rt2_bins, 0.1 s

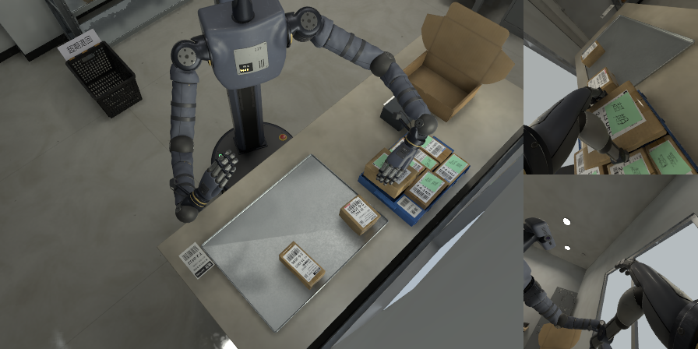R 509 -188 365, -41 91 -2, 18 10 98, 96, tips 15 -28 114, 21 121 115, 4 121 115, -13 122 112, -28 116 93. L 592 389 124, 1 4 -100, -41 91 3, 96, tips 15 14 121, 21 -110 121, 4 -110 123, -12 -109 120, -28 -103 103. Base. Camera 1145 -237 1426, -46 11 -88, 30 95 -4

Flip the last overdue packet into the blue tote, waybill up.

0 128 128 128 128 128 128 0 128 128 128 128 128 128 128 128 128 128 128 128 128 128 128 128 128 127 128 128 128 3 128 128 128 128 128 128 128 128 128 128 128 128 128 128 128 128 128 128
